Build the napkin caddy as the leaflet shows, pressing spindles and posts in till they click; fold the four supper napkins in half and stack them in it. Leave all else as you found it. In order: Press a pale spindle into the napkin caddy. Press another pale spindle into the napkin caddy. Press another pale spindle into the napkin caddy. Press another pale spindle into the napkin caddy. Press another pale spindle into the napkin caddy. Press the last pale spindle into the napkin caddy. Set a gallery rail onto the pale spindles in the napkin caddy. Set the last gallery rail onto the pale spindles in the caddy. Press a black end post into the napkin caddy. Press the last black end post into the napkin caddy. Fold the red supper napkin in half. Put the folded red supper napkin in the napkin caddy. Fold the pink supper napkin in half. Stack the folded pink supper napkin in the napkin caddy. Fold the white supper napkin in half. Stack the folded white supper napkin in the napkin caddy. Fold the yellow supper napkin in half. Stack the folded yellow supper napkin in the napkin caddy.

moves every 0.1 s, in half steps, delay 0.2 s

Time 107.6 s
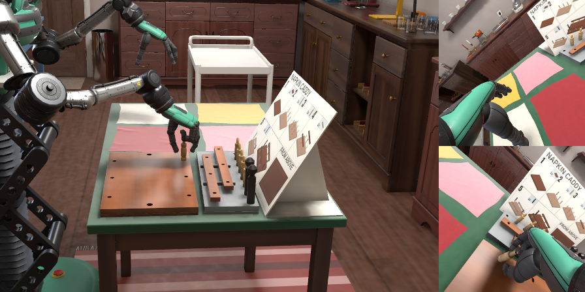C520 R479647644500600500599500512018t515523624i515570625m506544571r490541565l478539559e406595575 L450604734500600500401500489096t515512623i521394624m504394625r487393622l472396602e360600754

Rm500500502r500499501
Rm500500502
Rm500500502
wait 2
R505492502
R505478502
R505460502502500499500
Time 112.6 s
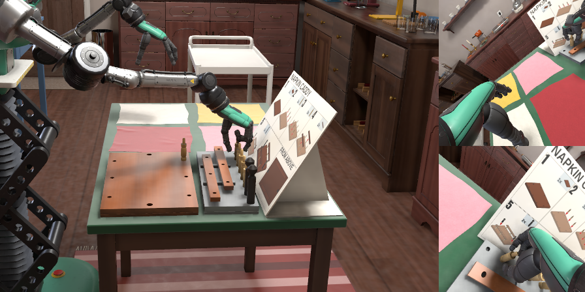C520 R517647649500600500599500511018t515523624i515570625m506543574r490540566l478539559e426583604 L450604734500600500401500489096t515512623i521394624m504394625r487393622l472396602e360600754

Rt500505500i500495500
Rt500504500i501494500
Rt500504500i501494500
Rt500504500i500495500
Rt500504500i500494500
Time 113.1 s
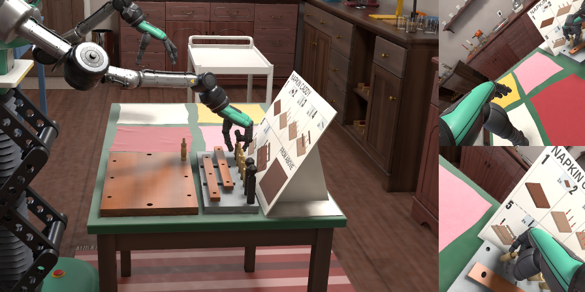C520 R517647649500600500599500511009t515529624i515563626m506543574r490540566l478539559e426583604 L450604734500600500401500489096t515512623i521394624m504394625r487393622l472396602e360600754

Rt500504500i501494500
Rt500504499i501495498
Rt501512496i502488495m500500497r500501498l501500498
Rt502519493i503482492r500500497
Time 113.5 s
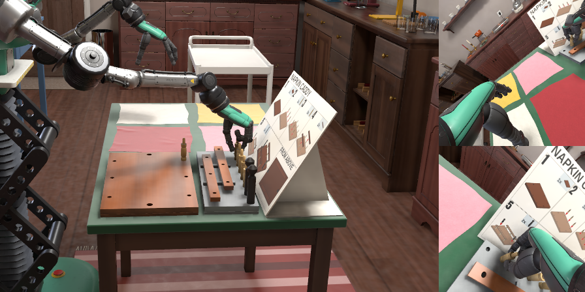C520 R517647649500600500599500511005t515531625i516559626m506543574r490540566l478539559e426583604 L450604734500600500401500489096t515512623i521394624m504394625r487393622l472396602e360600754

Rt502520493m500500497r500500497l501500497
Rt502520493i503481492m500500497r500500497
Rm500500497r500500497l501500498
Rm500500497r500500497l500500498
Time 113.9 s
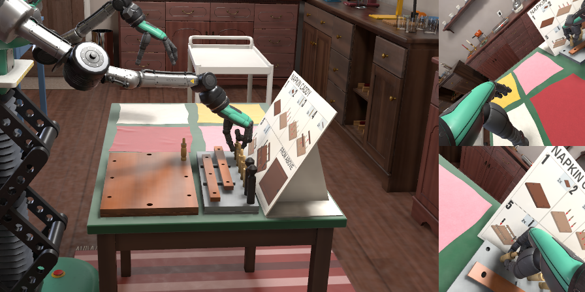C520 R517647649500600500599500511002t515533624i516558625m506544571r490540563l479540557e426583604 L450604734500600500401500489096t515512623i521394624m504394625r487393622l472396602e360600754

Rm500500497r500500497l500500498
hold
Rm500500497r500501497l500501498
hold
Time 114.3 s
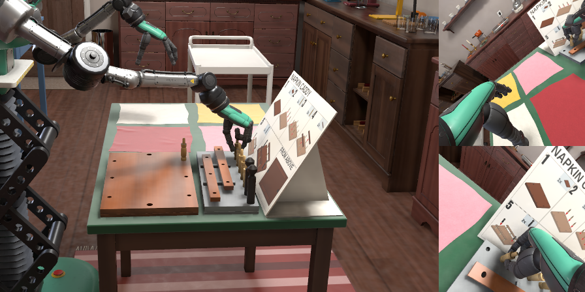C520 R517647649500600500599500511002t515533624i516558625m507544567r490540559l479540554e426583604 L450604734500600500401500489096t515512623i521394624m504394625r487393622l472396602e360600754

Rm500500497l500501498
hold
Rm500501498r500501499l500501499
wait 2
R512504501r499502499
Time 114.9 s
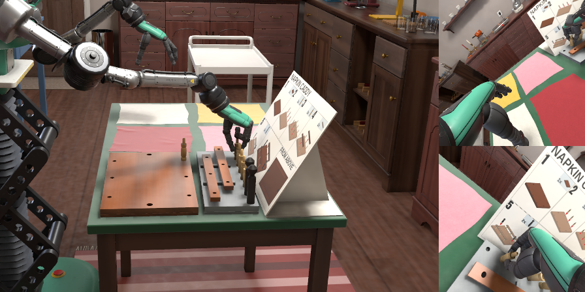C520 R517647649500600500599500511003t515533624i516558625m507545563r490542556l478542551e426583604 L450604734500600500401500489096t515512623i521394624m504394625r487393622l472396602e360600754

R513496503
R513488503
R511482504
R511478504
R510480502
